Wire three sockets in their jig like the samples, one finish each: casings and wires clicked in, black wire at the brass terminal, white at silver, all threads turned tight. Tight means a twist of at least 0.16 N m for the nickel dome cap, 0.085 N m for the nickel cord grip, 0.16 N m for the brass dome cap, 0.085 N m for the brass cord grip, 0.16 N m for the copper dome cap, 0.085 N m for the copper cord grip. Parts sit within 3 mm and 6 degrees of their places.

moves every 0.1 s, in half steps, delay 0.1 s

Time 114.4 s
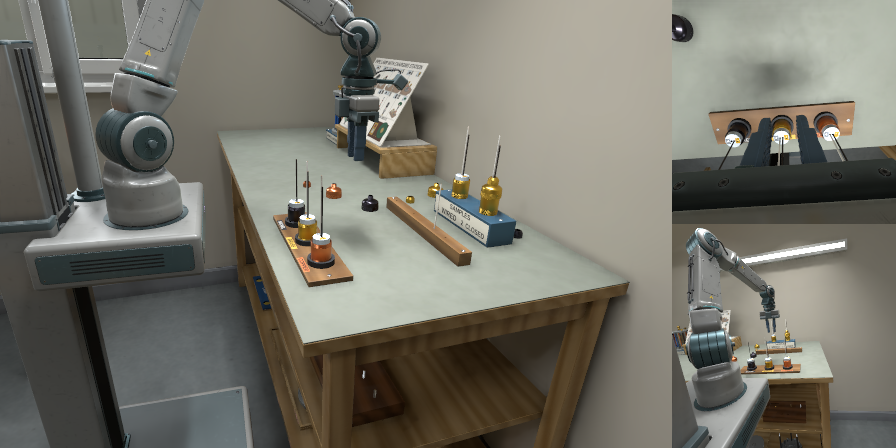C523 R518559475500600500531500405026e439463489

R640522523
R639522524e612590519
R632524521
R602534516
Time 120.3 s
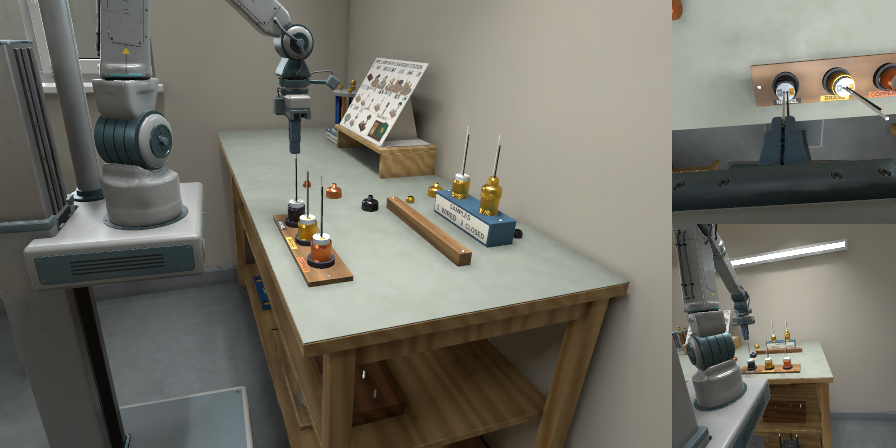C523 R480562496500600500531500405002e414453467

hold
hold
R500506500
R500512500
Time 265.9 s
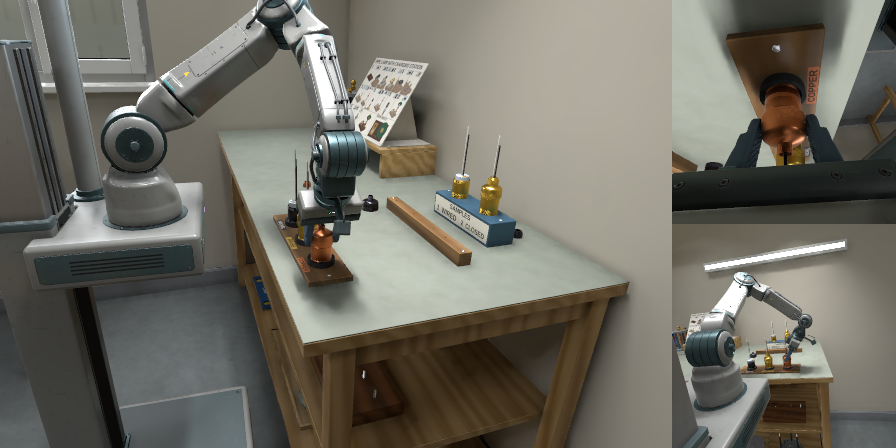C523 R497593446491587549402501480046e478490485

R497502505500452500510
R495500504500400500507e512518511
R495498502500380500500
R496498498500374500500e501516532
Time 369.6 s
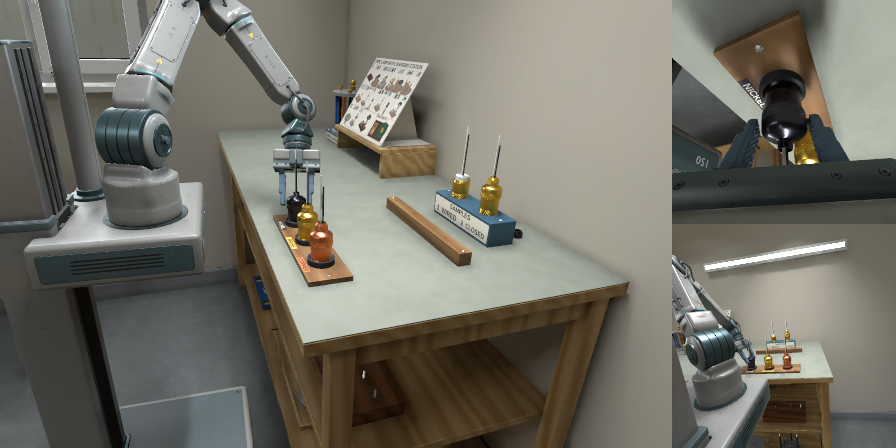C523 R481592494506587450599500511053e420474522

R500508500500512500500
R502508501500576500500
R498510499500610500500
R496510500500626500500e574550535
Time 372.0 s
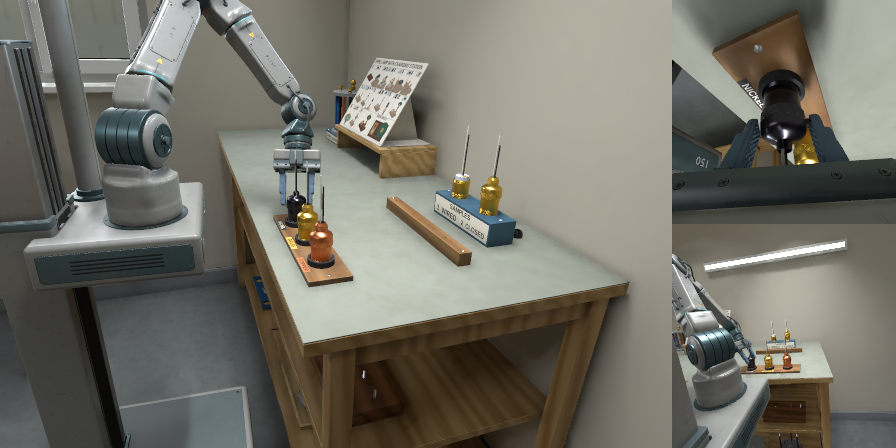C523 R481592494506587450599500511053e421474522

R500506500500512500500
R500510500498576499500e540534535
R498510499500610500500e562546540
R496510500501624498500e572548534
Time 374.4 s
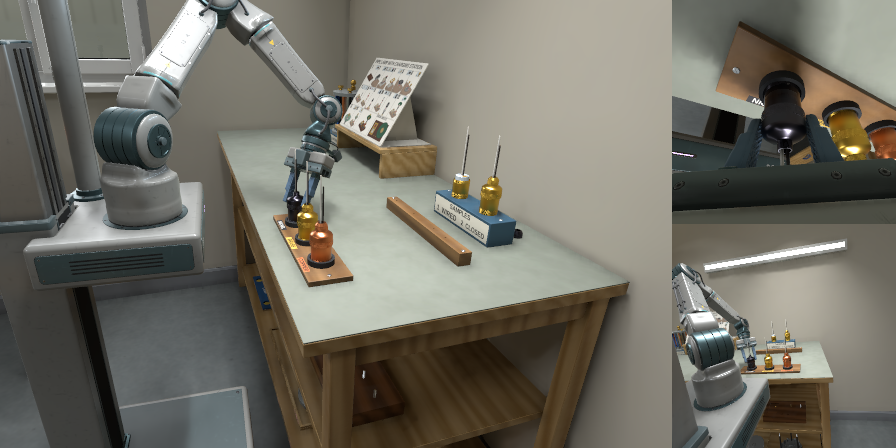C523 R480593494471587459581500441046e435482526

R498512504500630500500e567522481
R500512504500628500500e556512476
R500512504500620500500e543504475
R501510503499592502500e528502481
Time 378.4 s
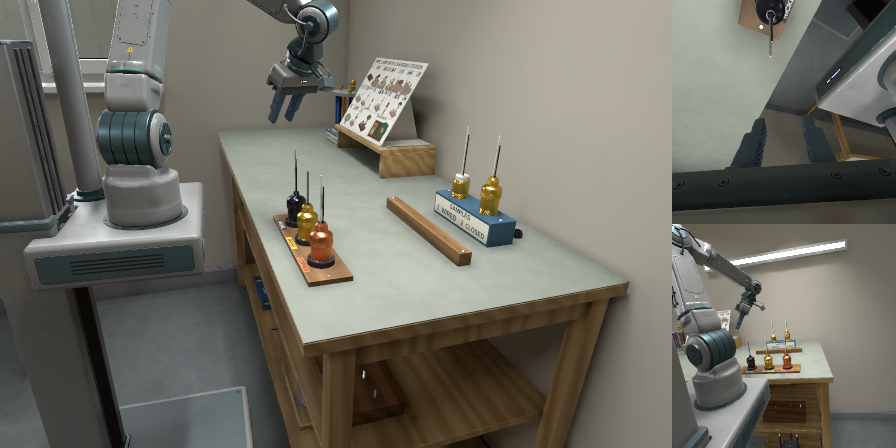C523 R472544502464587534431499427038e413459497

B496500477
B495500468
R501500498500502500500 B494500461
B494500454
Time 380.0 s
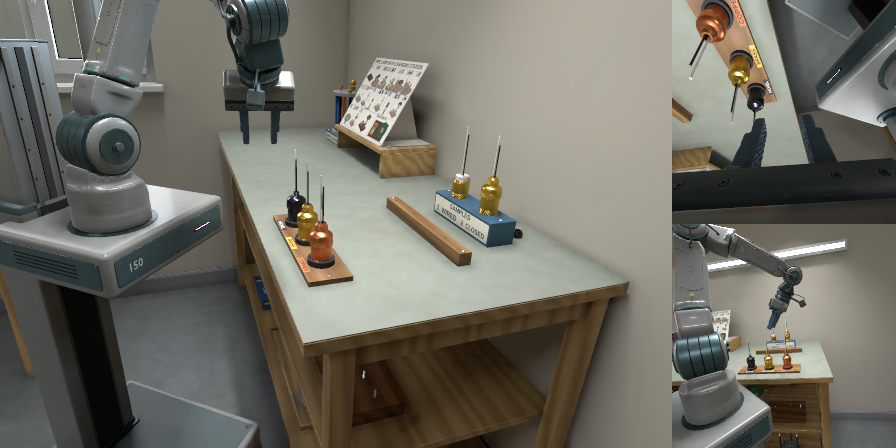C523 R468544444492587549401499485038e418459476

B487501410
B487501411
B487501413
B488501417
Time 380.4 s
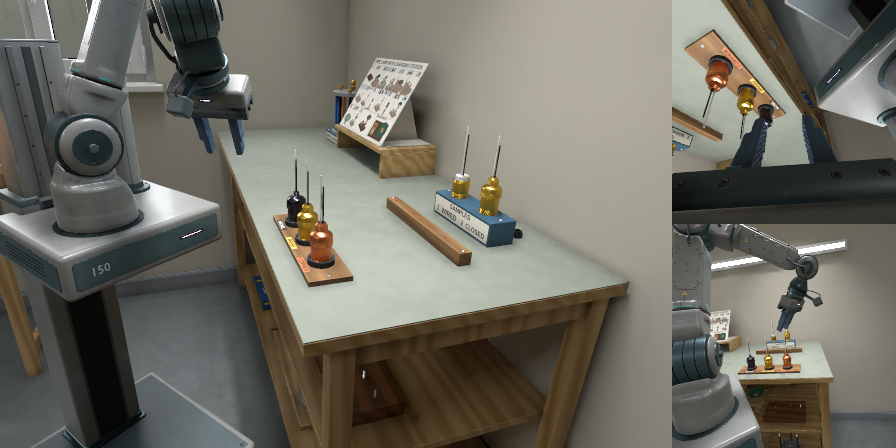C523 R456544425505587550401499510038e416459468

B489501421
B489501425
R500500500 B490501429
B490501434
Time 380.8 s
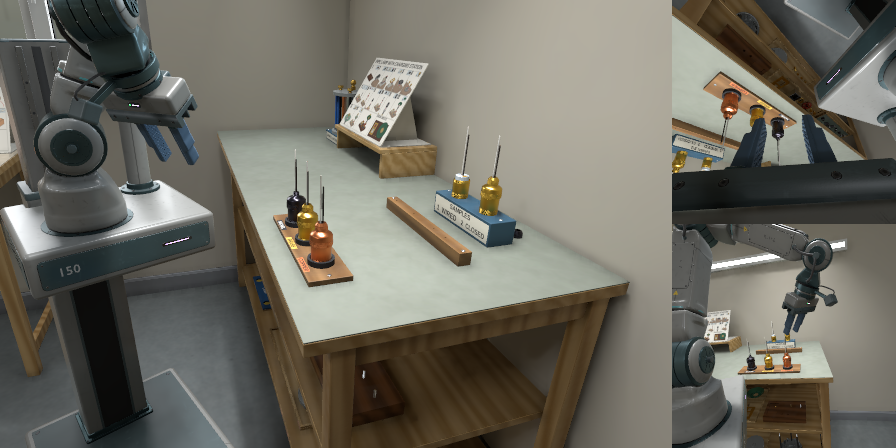C523 R442544410516587547405499533038e413459461

B491501440
B492501446
B494501453
R502500501 B495501461
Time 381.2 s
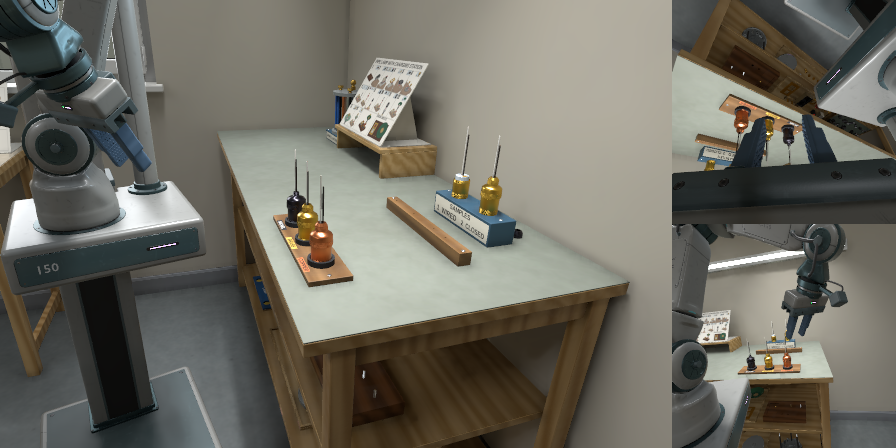C523 R429544401524587544413500549038e409459457

B495501468
B496501476
B497501483
B499501491
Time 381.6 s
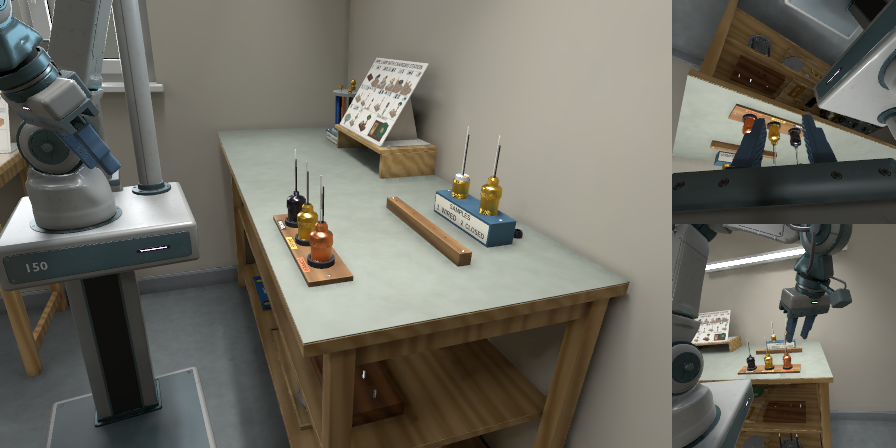C523 R421544398528587541418500557038e407459454

R502500501 B502501497
B509501500
B518501500
B528500498
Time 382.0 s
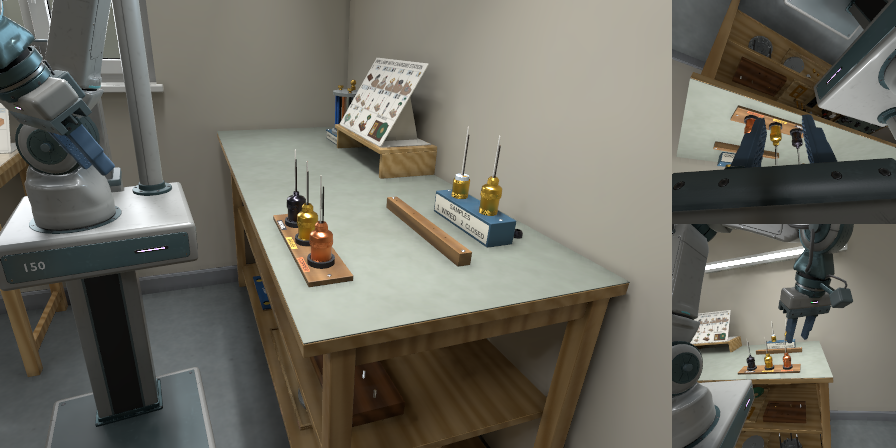C523 R420544397528587541418500558038e407459453

B536500494
B544500493
B552500494
B559500494
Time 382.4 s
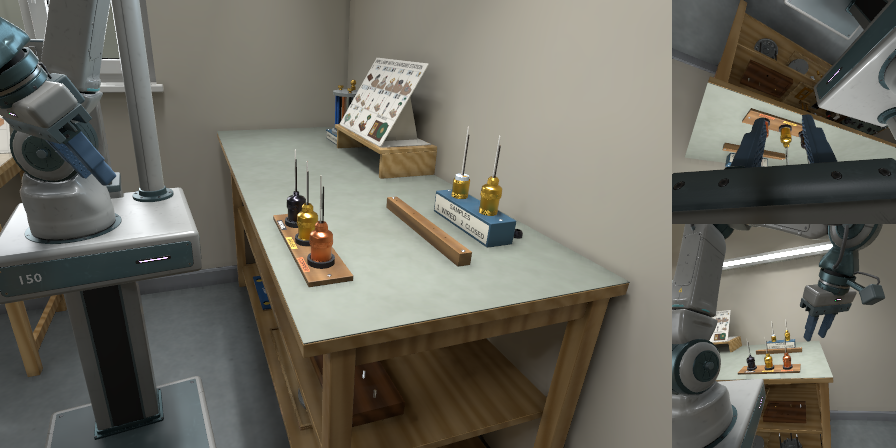C523 R426544384528587541418500558038e412459441

B564499494
B568499494
B571499495
B574499497
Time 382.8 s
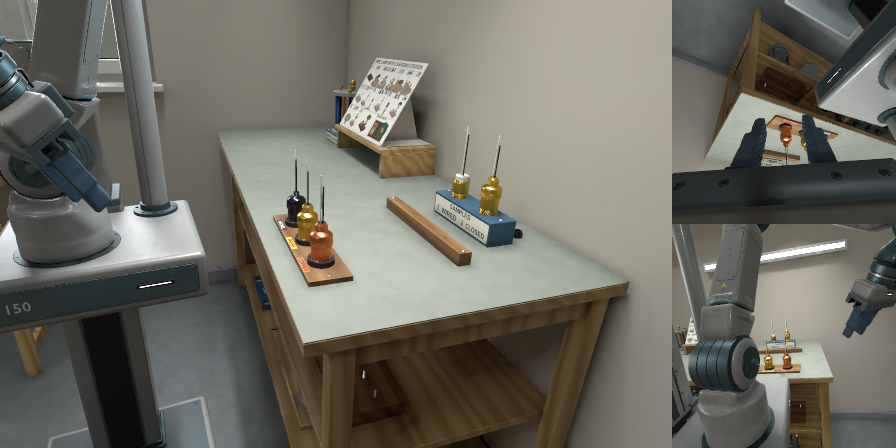C523 R435544364529587541419500558038e422459418

B575499497
B575499497
B574499498
B572499499
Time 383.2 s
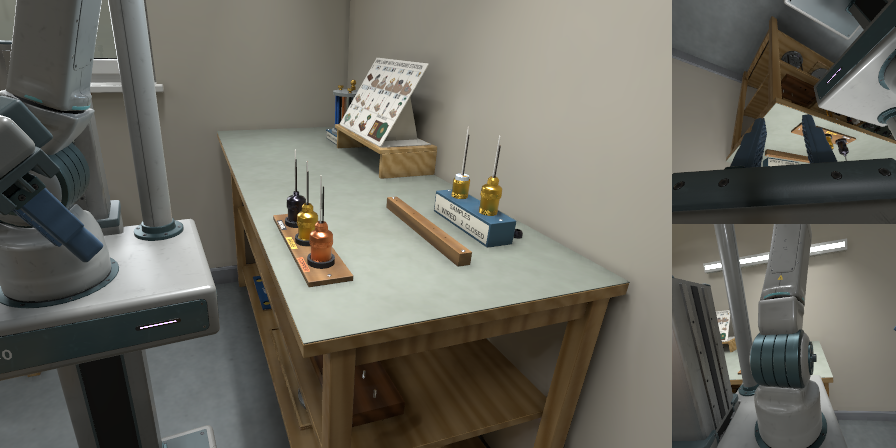C523 R447544332529587541419499559038e434459389

B568499500
B563499500
B558499500
B551499501
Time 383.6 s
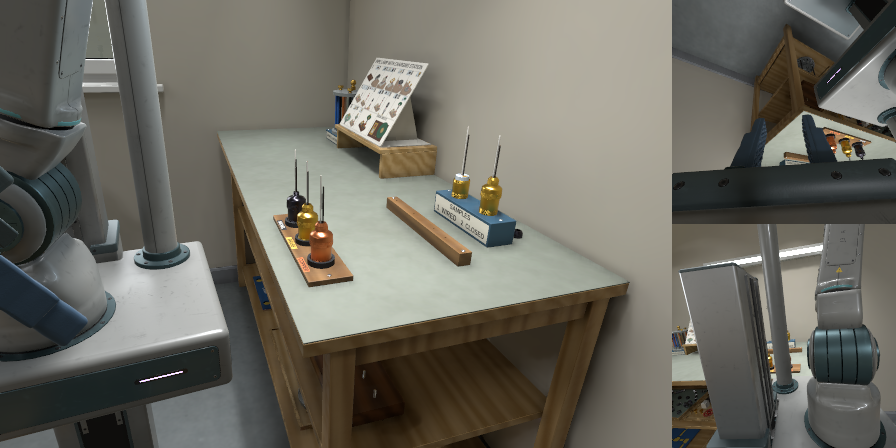C523 R458544306529587540419499559038e445459363

B544500501
B535500502
B527500501
B517500500
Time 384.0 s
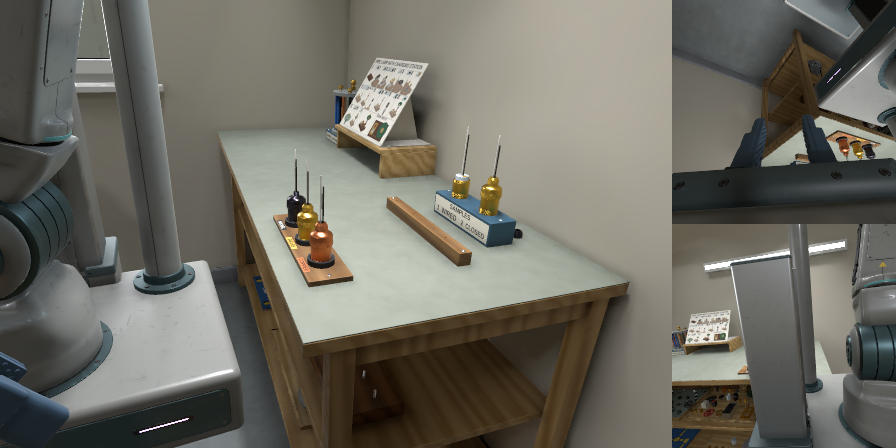C523 R465544289529587540419499559038e452459346

B509500500
hold
hold
hold
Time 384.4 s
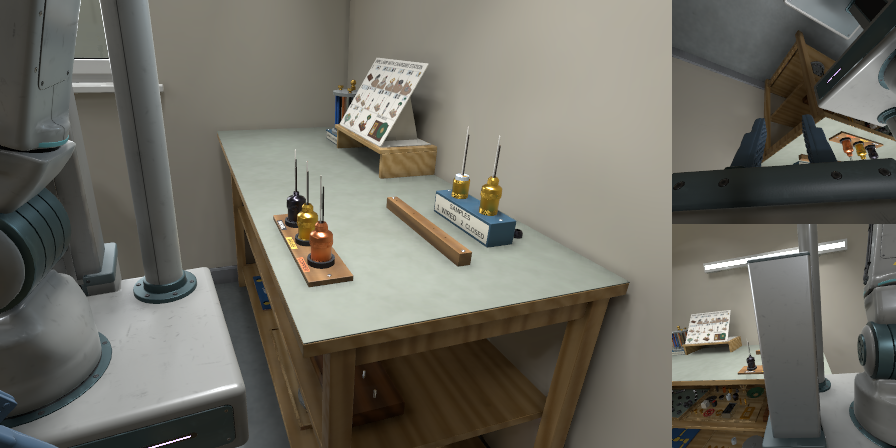C523 R466544284529587540419499559038e454459342

hold
hold
B502500503
B505500509
B509500517
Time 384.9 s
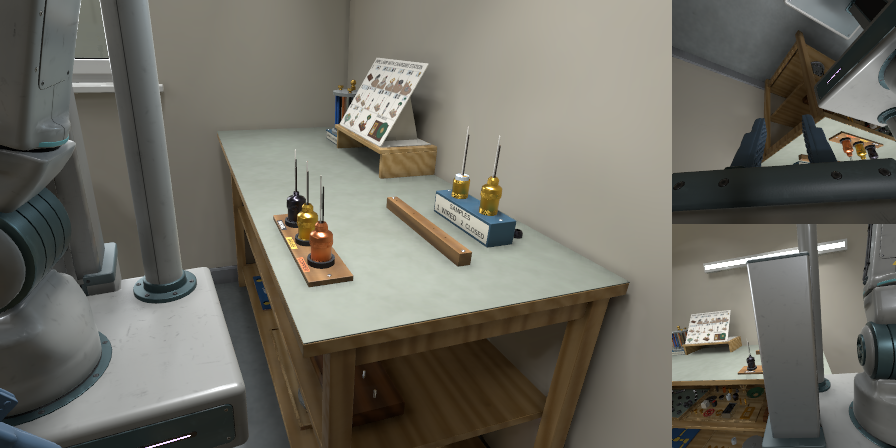C523 R466544284529587540419500559038e454459342

B514500526
B519501534
B523501541
R502500501 B526501547
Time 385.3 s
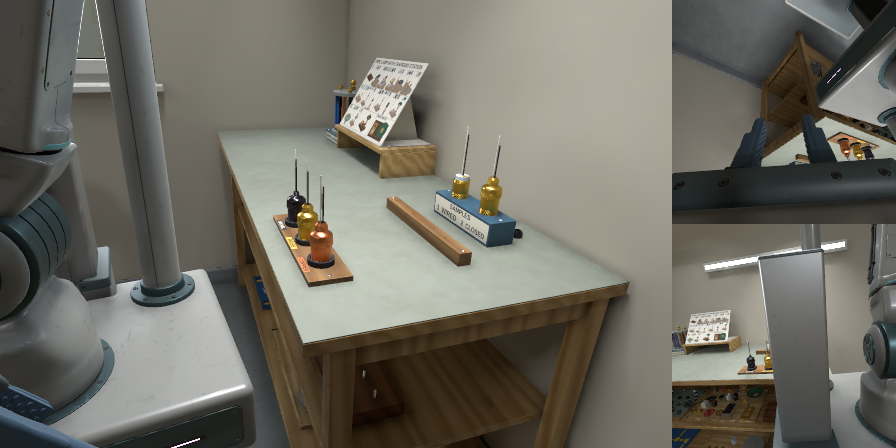C523 R473544283527587542416500554038e457459340

B530501552
B534502560
B537502566
B540503571
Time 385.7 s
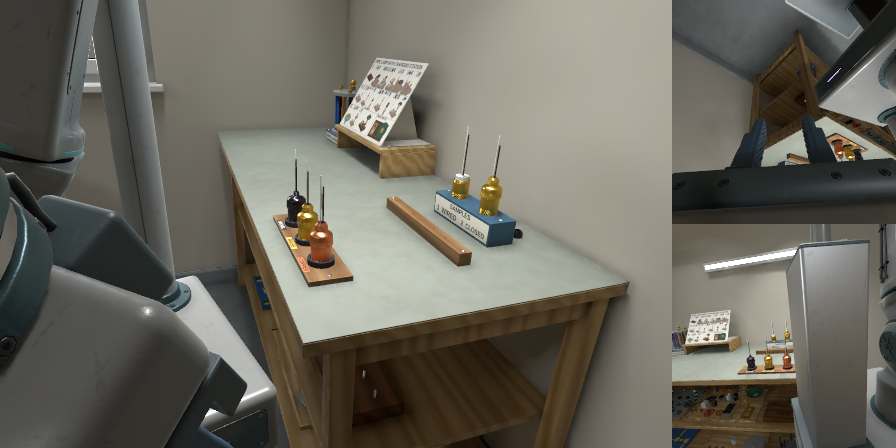C523 R486544282521587545410500543038e464459336

B542503575
B545504580
B546504582
R502500501 B548504585
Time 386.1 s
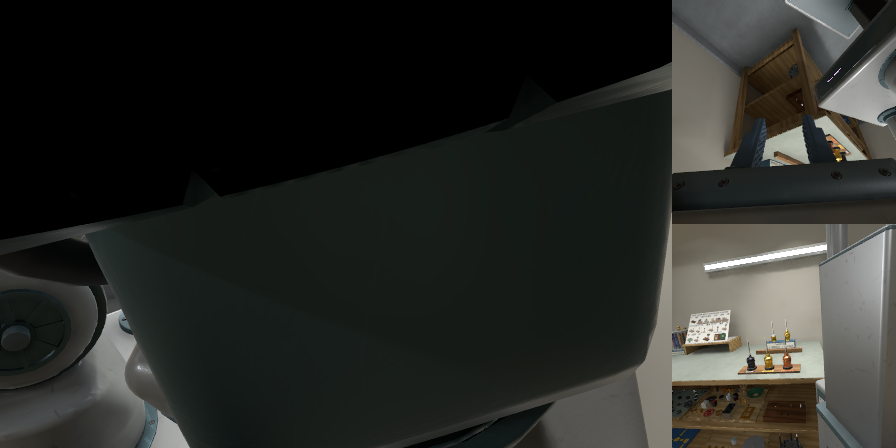C523 R511544285510587549402500521038e476459332

B549504586
B551505588
B551505590
B551505589
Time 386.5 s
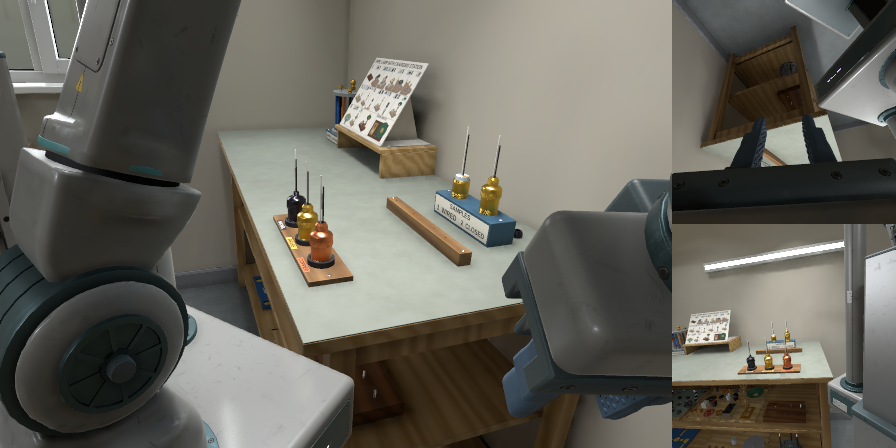C523 R536544294498587550400499497038e491459331

B550505587
B550505585
B548504584
B547504581
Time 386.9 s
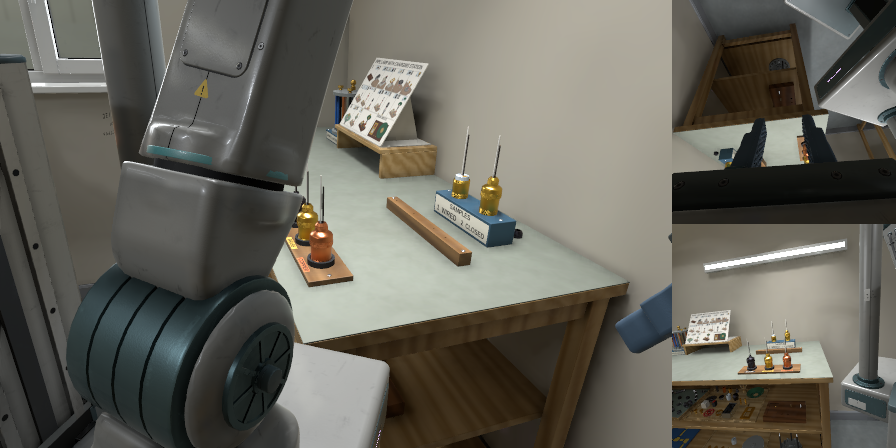C523 R559544309485587548404499471038e505459334

B545504578
B543504575
B540503570
B537503564
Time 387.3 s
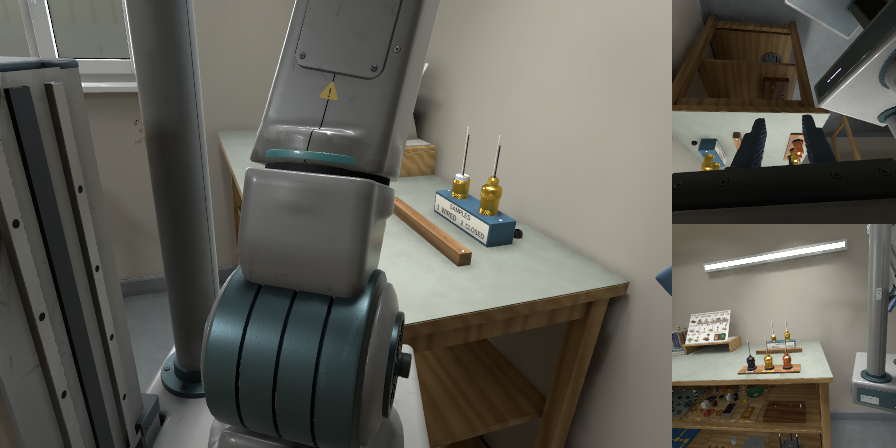C523 R576544328475587543413499450038e518459339

B534503559
B531503553
B527502546
B523502537
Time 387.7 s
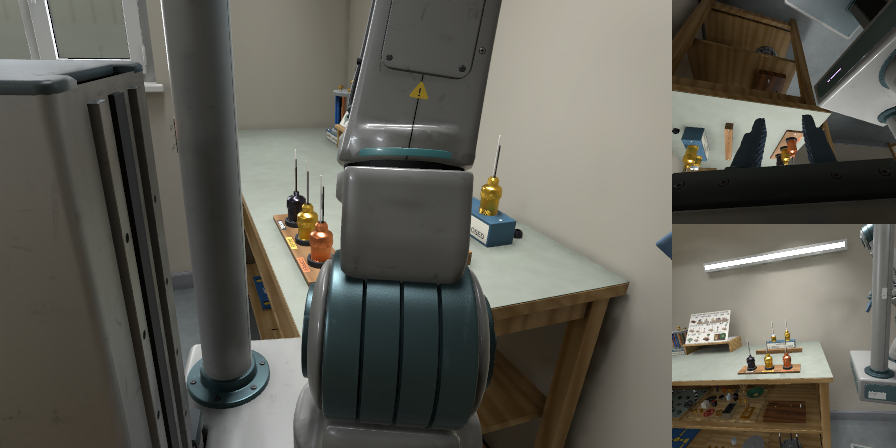C523 R585544345468587538424499436038e526459345

R499500497 B519502530
B514501524
R501500498 B510501516
B506501510
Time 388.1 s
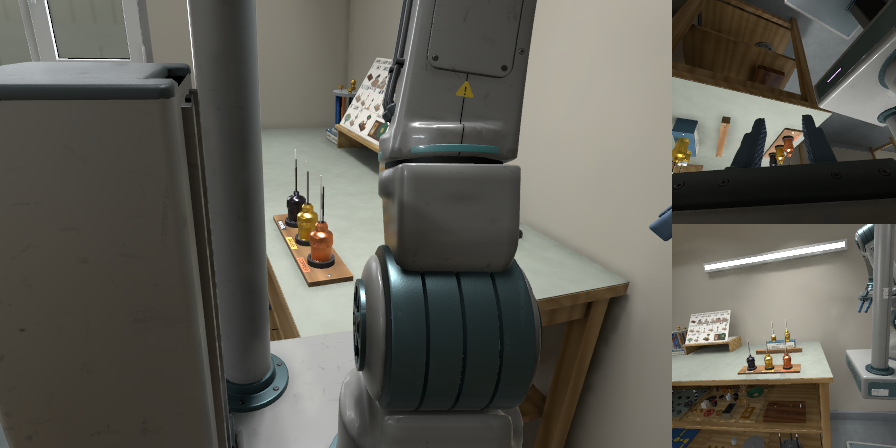C523 R590544354464587534430499428038e531459349

B505501505
B512501502
B524501501
B530501498
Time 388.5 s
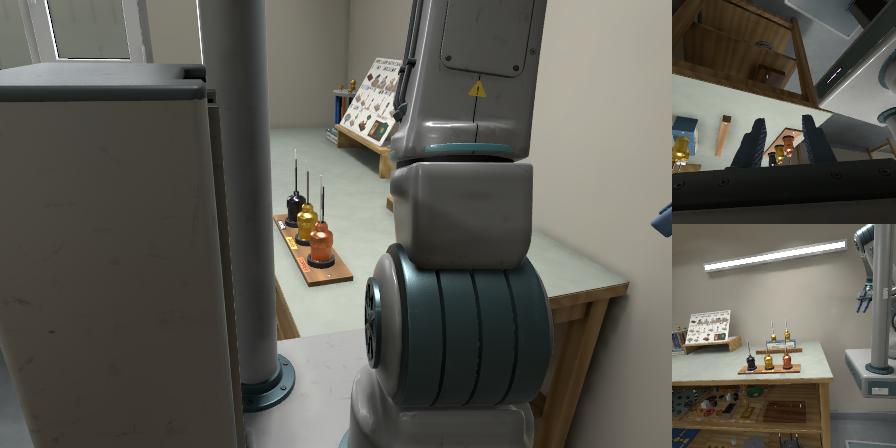C523 R591544356464587534431500427038e533459350

B524501491
hold
hold
hold
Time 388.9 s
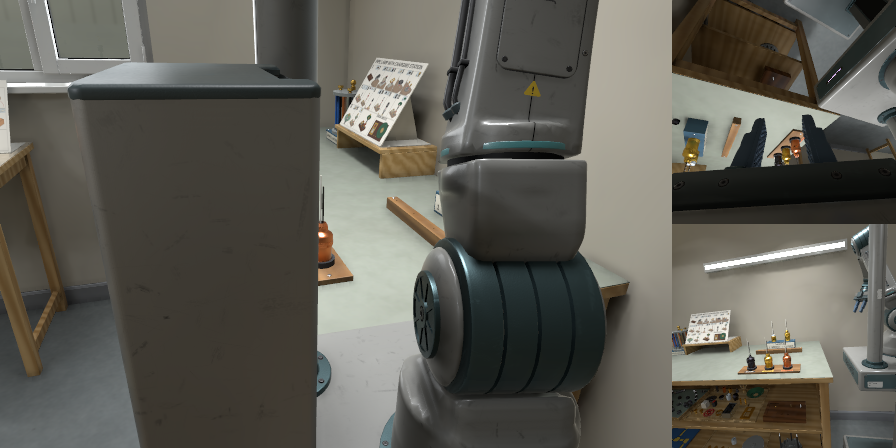C523 R601544360463587533432499427038e542459353

R500500500
hold
hold
hold
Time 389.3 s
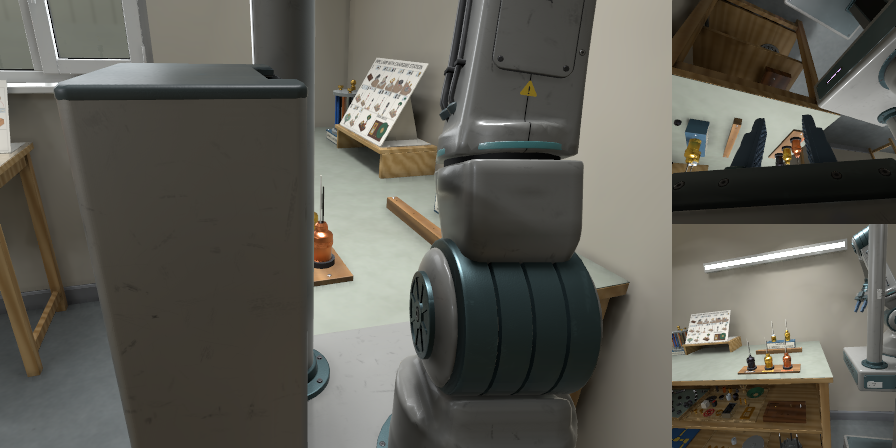C523 R601544358464587534431499428038e542459353

hold
hold
hold
R504512536500504500500 B500500500
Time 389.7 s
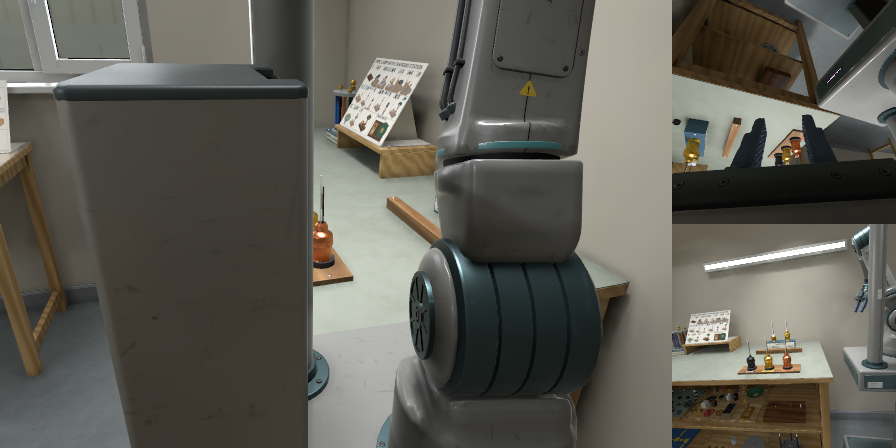C523 R601544358464587534431499427038e542459353

R508524574500510500500
R510536609500512500500
R510540621500514500500e499534570
R512544626501516498500e499542574
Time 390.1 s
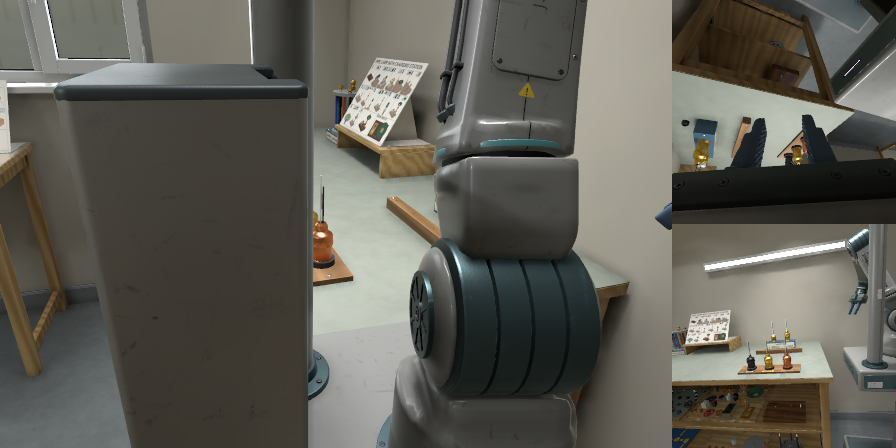C523 R602548371465587535428499431038e542462360

R513544629501516498500e499546574
R513544629502516501500e499546570
R514544627502516501500e501548566
R514544627503516499500e501552562
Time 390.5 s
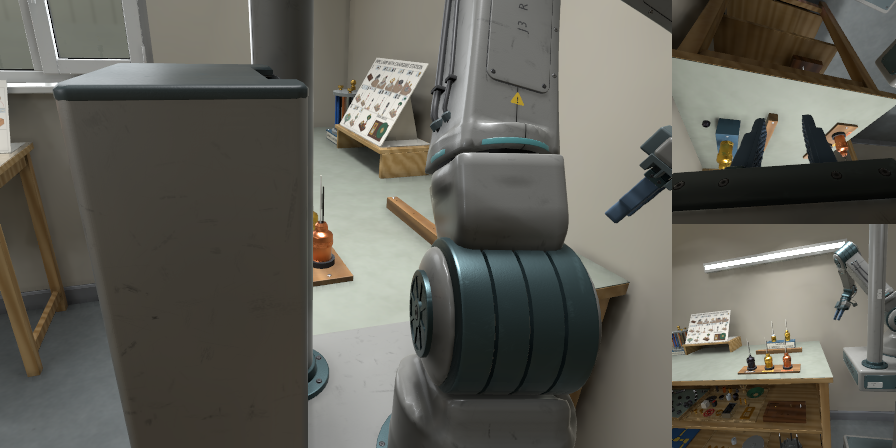C523 R605557397469587539421499439038e543471375

R513544629501514498500e500554559
R511544628501514498500e501556557
R514544627500516500500e505558555
R514544627503516499500e507560551
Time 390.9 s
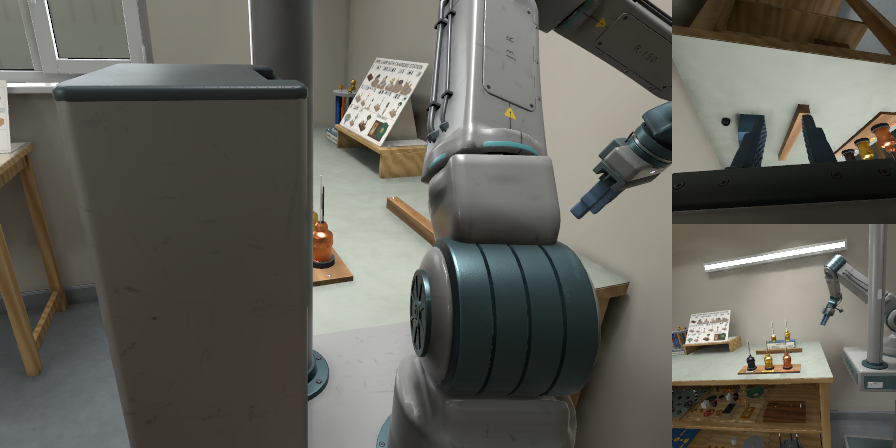C523 R608565419473587541416499446038e543482387

R514542627503516499500e509564550
R514542627501516498500e511566547
R514542627500516500500e518570543
R515544628503516499500e521574541
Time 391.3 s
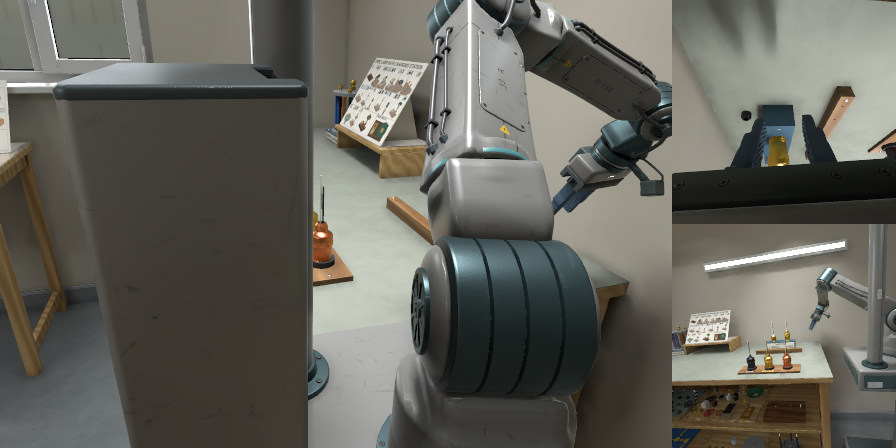C523 R612575448478587544410499456038e546495397

R514542627503516499500e526576536
R509542623501514498500e529576531
R505540614501512498500e531576528
R499536595e527568521
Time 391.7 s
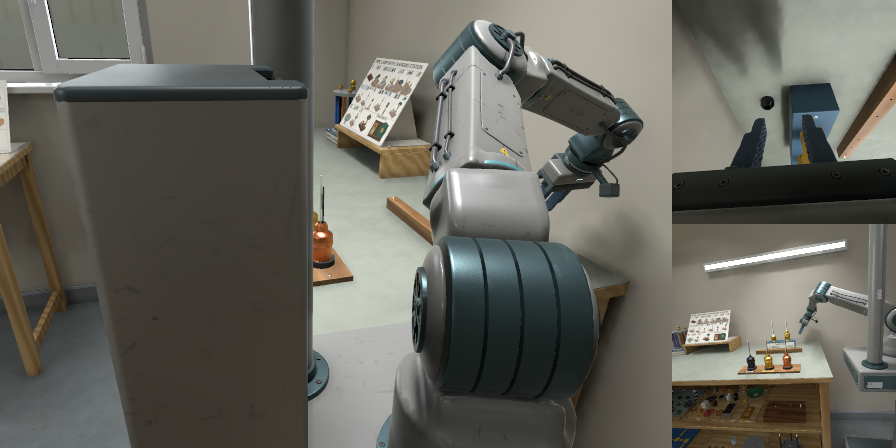C523 R615583470482587546407499464038e551510405

R494528571503504499500
R495514538
hold
hold
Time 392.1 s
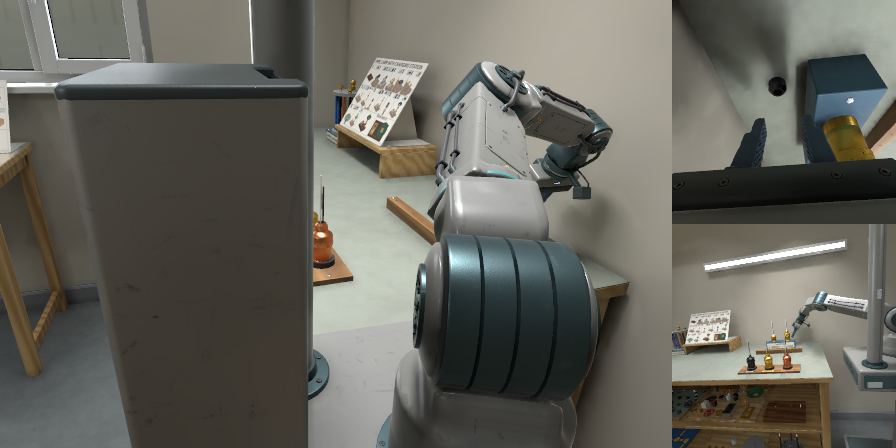C523 R615590488484587547405499468038e556521408

R500498500
hold
R501508507500500500495
R503524515
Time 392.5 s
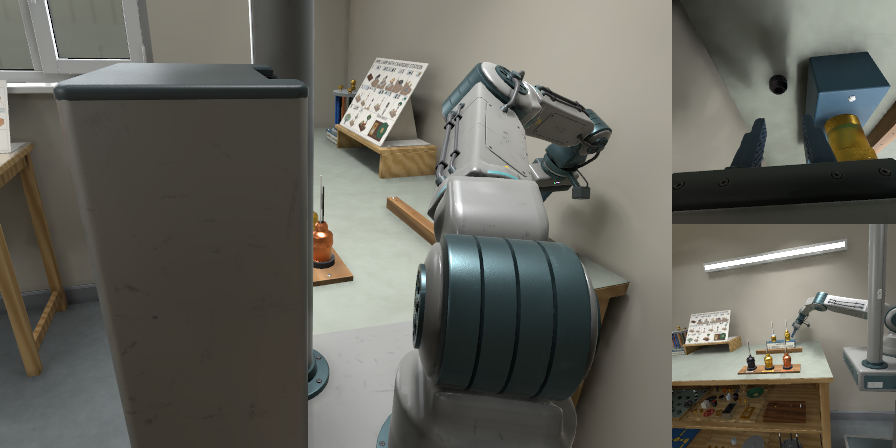C523 R615590489484587547405500468038e556521408

R504542518
R502552510
R501552503
R500550500
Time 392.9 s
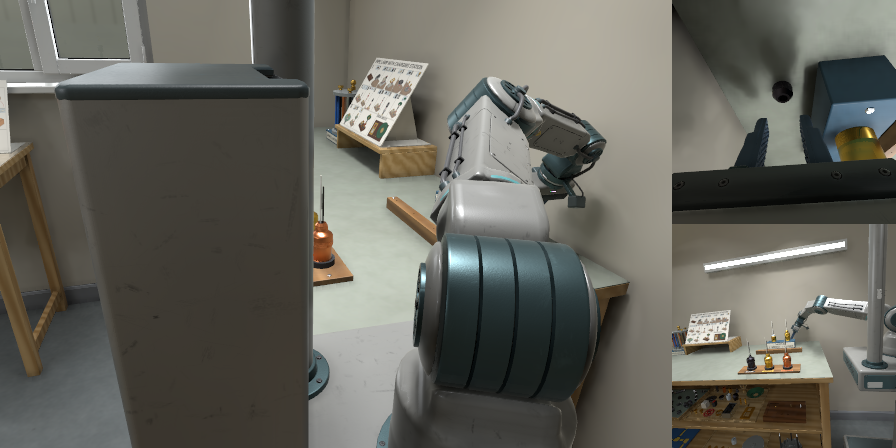C523 R615598491484587547405500468033e559526408

R500544500
R500530500e498520504
R501514498
hold
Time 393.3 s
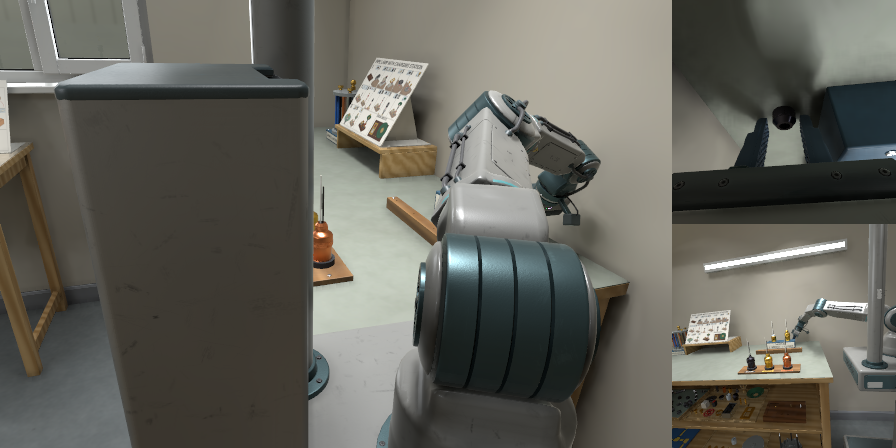C523 R615606491484587547405500468033e559531409

hold
hold
R500498500500500500481
hold
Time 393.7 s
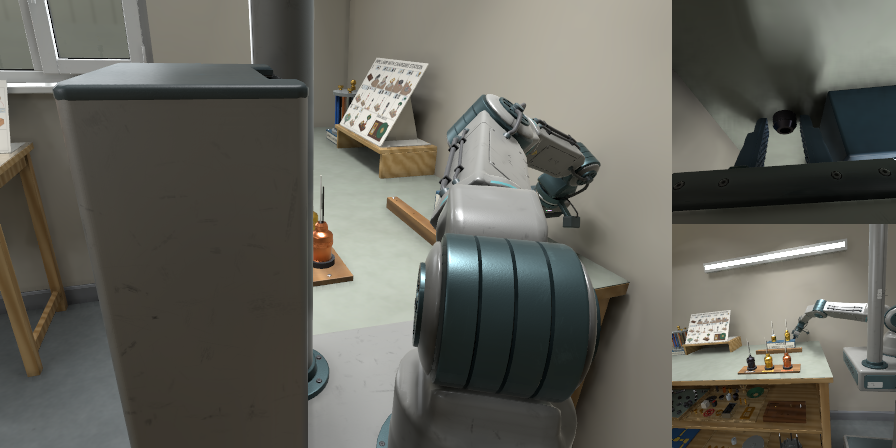C523 R615607491484587547405500468032e559532409

R500500500
hold
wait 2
R502470492
R505440487
